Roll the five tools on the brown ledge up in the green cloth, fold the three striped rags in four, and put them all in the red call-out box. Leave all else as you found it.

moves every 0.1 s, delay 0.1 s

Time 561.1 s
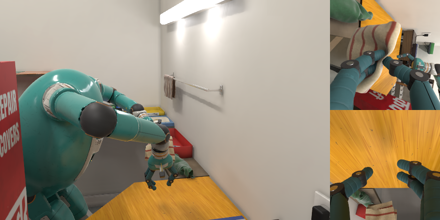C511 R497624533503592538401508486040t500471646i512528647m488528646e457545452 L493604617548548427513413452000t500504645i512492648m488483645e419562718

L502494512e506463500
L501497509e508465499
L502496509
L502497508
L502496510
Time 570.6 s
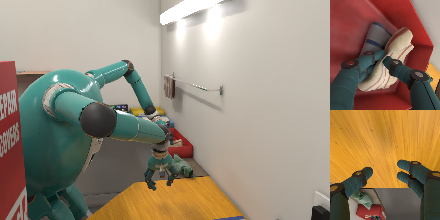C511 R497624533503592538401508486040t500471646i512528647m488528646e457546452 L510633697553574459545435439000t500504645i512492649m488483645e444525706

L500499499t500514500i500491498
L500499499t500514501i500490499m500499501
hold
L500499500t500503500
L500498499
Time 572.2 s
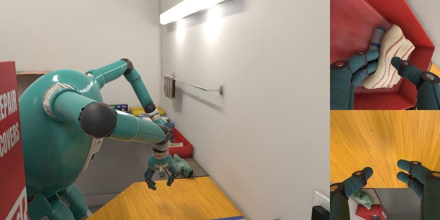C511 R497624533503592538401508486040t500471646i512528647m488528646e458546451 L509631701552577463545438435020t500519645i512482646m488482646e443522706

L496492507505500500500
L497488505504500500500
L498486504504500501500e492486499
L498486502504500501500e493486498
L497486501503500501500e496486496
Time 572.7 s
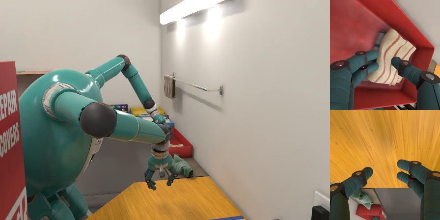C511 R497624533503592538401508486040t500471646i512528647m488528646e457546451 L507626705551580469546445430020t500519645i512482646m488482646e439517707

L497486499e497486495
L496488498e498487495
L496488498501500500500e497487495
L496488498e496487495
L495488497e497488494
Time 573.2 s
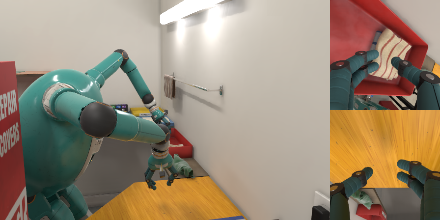C511 R497624533503592538401509487040t500471646i512528647m488528646e457545451 L505618705551582473546447428020t500519645i512482646m488482646e437509704

L495487496e497486493
L495488496501501501500e497487493
L495488495e497487493
L494488494e496486492
L494488492e496486492
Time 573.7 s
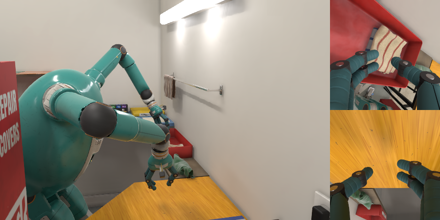C511 R497624533503592538401508486040t500471646i512528647m488528646e458546451 L502612703550582473546449428020t500519645i512482646m488482646e435502701

L494490492501500500500
L495491493
L496493494
L497494495
L498497497
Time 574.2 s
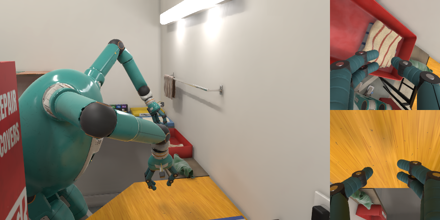C511 R497624533503592538401508486040t500471646i512528647m488528646e457545452 L499606699550583474546449427020t500519645i512482646m488482646e433496697

hold
hold
hold
L502500500500499500500
L505498499500498499500
L509495498499495497500
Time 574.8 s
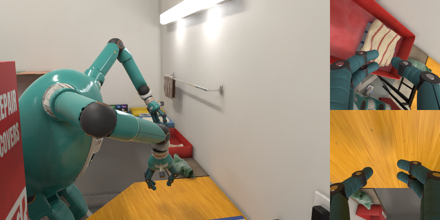C511 R497624533503592538401508486040t500471646i512528647m488528646e457545452 L499605698550583475547449428020t500519645i512482646m488482646e433495696

L513493497498493496500
L516491496498491495500
L518489494497489495500
L520487492496487495500
L520486489494486495500
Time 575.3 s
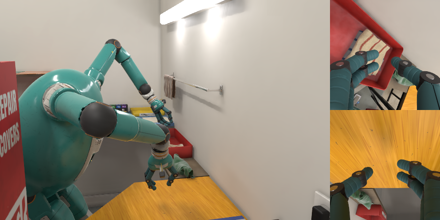C511 R497624533503592538401508486040t500471646i512528647m488528646e457545452 L507601696559578480552443436020t500519645i512482646m488482646e428496699

L519485485493486496500
L517485481492486498500
L515484476490486500500
L511484471489488502500e493515511
L507484465488490504500e496516510
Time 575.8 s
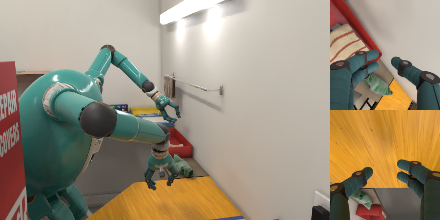C511 R497624533503592538401508486040t500471646i512528647m488528646e457545452 L517592686568572486564433464020t500519645i512482646m488482646e420503707

L502484459488493506500e498519511
L497483456489496508500e500520511
L491483454490499510500e503519509
L486483452491502510500e507518507
L481483453493504510500e509516506
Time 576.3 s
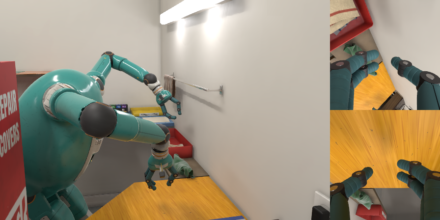C511 R497625533503592538401508486040t500471646i512528647m488528646e458546451 L515583663559578477576438483020t500519645i512482646m488482646e419513712

L478483457495506510500
L476485461496507510500
L475486466497508509500
L476487472499508508500
L478489477500508507500
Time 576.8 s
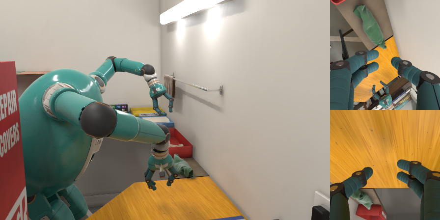C511 R497624533503592538401508486040t500471646i512528647m488528646e458545452 L502574642541585466584450478020t500519645i512482646m488482646e425520714

L481491483500506506500e509504499
L485493488501505504500e506501499
L490495492501504503500e506501499
Le503500500
hold
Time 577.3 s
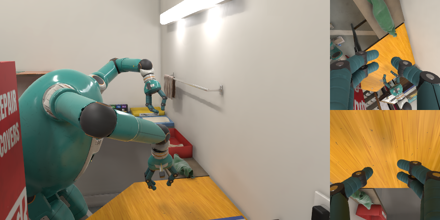C511 R497624533503592538401509487040t500471646i512528647m488528646e457546451 L493571634531588464585458470020t500519645i512482646m488482646e429523714

hold
L500500500
hold
R500498502t500501500i500499500m500499500
R499493506500502499500t500506498i500496499m500496499
R499487510499503497500t500502500i500499500m500499500
R498481515498505496500t500506499i500495499m500495499
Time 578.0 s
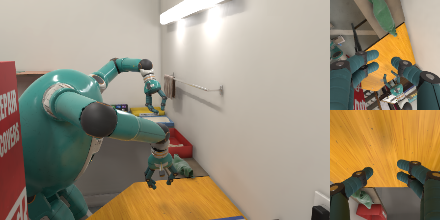C511 R497623534504592538401509488037t500473645i512527646m488527646e458545452 L493571634530588464586458470020t500519645i512482646m488482646e430522714

R497477519498506496500t500500501i500499500m500500501
R497473522497507496500t500499501
R498471523497508495500
R497471523497508495500
R497471523497508495500t500499500
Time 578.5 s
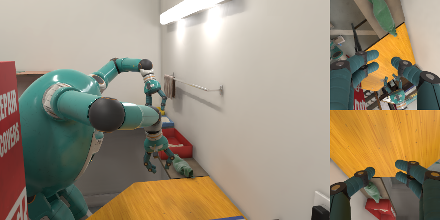C511 R496612543514593534401516497033t500475646i512525646m488526647e463542456 L493571634530588464586458470020t500519645i512482646m488482646e430522714

R497471524497508495500e524490522
R497471524497508495500
R497471524497508495500
R497471524498508495500
R498471523498508495500
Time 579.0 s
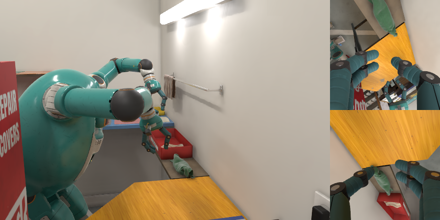C511 R495594557529592525405527513035t500473646i512525646m488526647e476538468 L493571634530588464586458470020t500519645i512482646m488482646e430522714

R498471523497508495500
R497471524497508495500e520478541
R497473523497507495500e516477539
R498475521497507495500e512478537
R498479518498506496500
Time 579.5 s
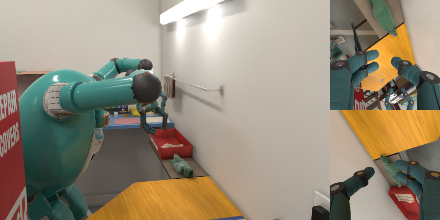C511 R494578569541590515410537525035t500473646i512525646m488526647e487528488 L493571634530588464586458470020t500519645i512482646m488482646e430523714

R498484513498504497500
R499490508499502498500
R500495504500501499500
hold
hold
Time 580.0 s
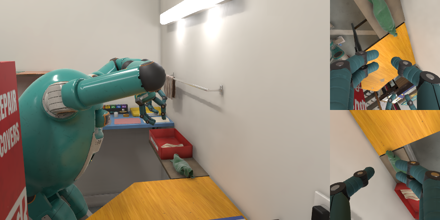C511 R493570575547588510414542530035t500473646i512525646m488526647e490521499 L493571634530588464586458470020t500519645i512482646m488482646e430522714

B500501501
B500503503
B501507507
B501512511
B502516515
B502519518
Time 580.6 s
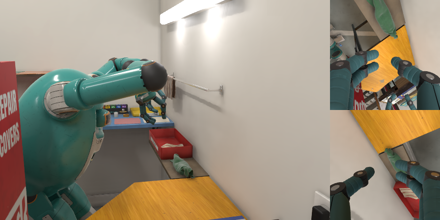C511 R494570580546588511414542528035t500473646i512525646m488526647e491521504 L492571639531588464586458471020t500519645i512482646m488482646e427522718

B502523521
B502526524
B502528527
B502531529
B503534531
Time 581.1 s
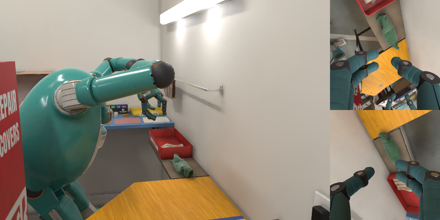C511 R494571601545588515412542521035t500473646i512525646m488526647e498521525 L488571660534588467588458479020t500519645i512482646m488482646e416522733

B503535533
B503536535
B502538536
B502539536
B503538536
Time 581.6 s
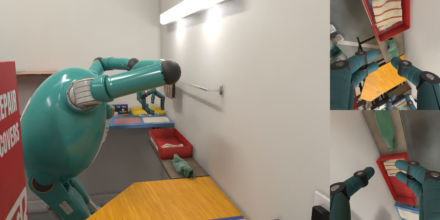C511 R491571633543588520410542510035t500473646i512525646m488526647e505521559 L477571691538588472590458490020t500519645i512482646m488482646e397522754

B503538536
B503537535
B503535533
B503534532
B502532530
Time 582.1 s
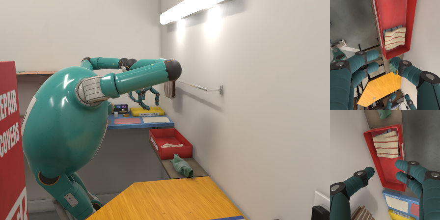C511 R483571667540588526409542497035t500473646i512525646m488526647e507521594 L462571722541588477591458502020t500519645i512482646m488482646e374522773

B502530528
B502527525
B502523522
B502520519
B502517516
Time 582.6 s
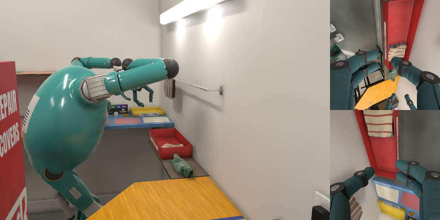C511 R474570691537588530410542488035t500473646i512525646m488526647e505521621 L447571744544588481590458512020t500519645i512482646m488482646e354522786

B501513513
B501509509
B501505504
hold
hold
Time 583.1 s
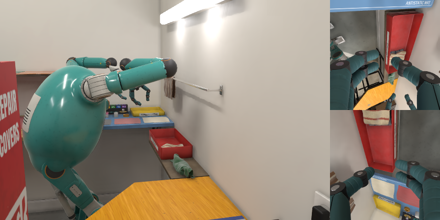C511 R470570701536588531411542484035t500473646i512525646m488526647e504521633 L441571752544588483589458515020t500519645i512482646m488482646e346522791

hold
hold
hold
hold
hold
R501496502500500499500t500503499m500498499 L504496502500500499500t500506500i500494500m500494500
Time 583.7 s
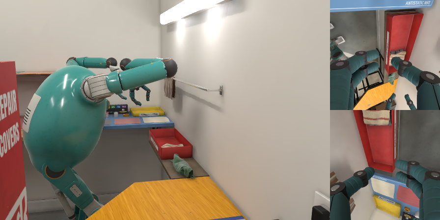C511 R470571701536588531411542484035t500473646i512525646m488526647e504521632 L441571752544588483589458515020t500519645i512482646m488482646e346522791

R503492504500500498500t500506499i500497500m500495499 L508492504500500498500
R505488507500500497500t500502499i500499500m500498499 L513488506501500497500
R507485509500500497500t500505499i500496499m500496499 L518485508501500497500
R509481510501500496500t500498501i500501501m500501501 L521482510501500496500
R510480511501501495500i500501501 L523480510501500495500
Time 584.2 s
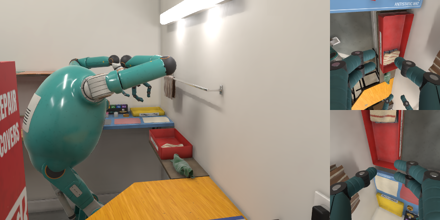C511 R473564704540586531413546485027t500478644i512522646m488522646e503518634 L448565755548586484588454515032t500525645i512476647m488476646e351525792

R510479511500501495500m500502501 L523479510502499495500
R511479511500500495500 L523479511502499495500
R512479511501500495500t500499500 L524479511501500495500
R512479512501501495500 L524479510501500495500
R512479512501501495500 L523479510502500495500
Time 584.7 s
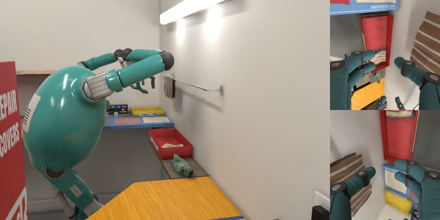C511 R479553710548582532417554486031t500475646i512524647m488524647e500513636 L461553761556582486583446514032t500525645i512476647m488476646e361529795

R513479512500500494500 L523479511502499495500
R513479512500500494500e494488503 L523480511501499495500
R514479512501500495500e492483500 L524480511501500495500
R514479512501500495500e490479498 L523479510502500495500
R515479512501501495500e491483500 L523478510502499495500
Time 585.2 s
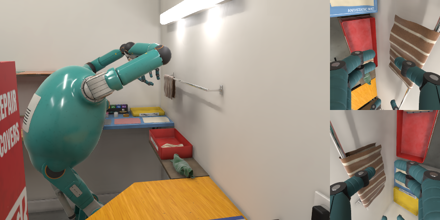C511 R486542716555577532422561487032t500475646i512524647m488524647e497506638 L472542766562577488578439513032t500525645i512476647m488476646e373531796

R516479512501501495500 L523479510501499495500
R516479513500500495500 L523479511501500495500
R516481512500500495500 L522482510501500495500
R514483510501500496500 L519484509501499496500
R511487507501500497500 L515487506501499497500
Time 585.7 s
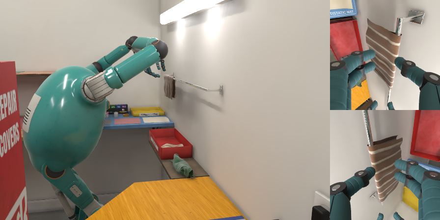C511 R495530723563571531428568488032t500475646i512524647m488524647e493500639 L486530772569571490572432512032t500525645i512476647m488476646e384530794

R508491505501500497500 L510490504501500497500
R504495503 L505495503
hold
hold
L500500499
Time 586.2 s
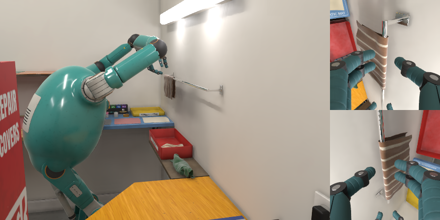C511 R498526725565569532430571488032t500475646i512524647m488524647e492499640 L490526774572569491570429512032t500525645i512476647m488476646e389529793

hold
hold
hold
L501499500
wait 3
R505505501 L503505500
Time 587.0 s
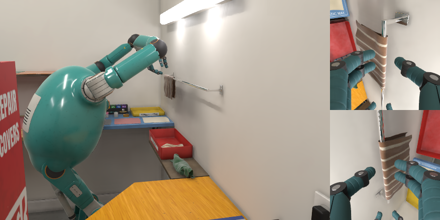C511 R498526725565569532430571488032t500475646i512524647m488524647e492499640 L490526774572569491570429512032t500525645i512476647m488476646e389529793

R510509501 L507509499500499500500
R512512501500499500500 L510511499
R511511501 L510510500500499500500
R511511501500499500500 L509511501501498500500
R511510501500499500500 L508511500
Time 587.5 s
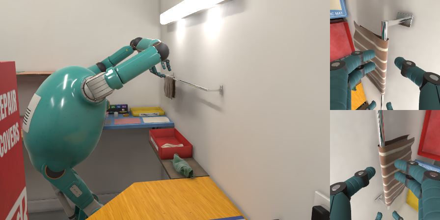C511 R503531725564569533430571488032t500475646i512524647m488524647e494502639 L494531774572569492570429513032t500525645i512476647m488476646e391531793

R511511501500499500500 L509510500500499500500
R511510500500499500500 L509509500
R507506500 L505506500
R502502500
hold
